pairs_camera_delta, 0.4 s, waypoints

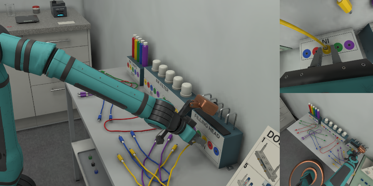R 217 168 1072, 69 45 57, -39 -43 81, 26. Camera 710, 2 -89 -46

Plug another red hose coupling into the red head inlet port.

position x=-8 y=-15 z=-8 rotation rx=-0.1 ry=+0.1 rz=+0.1
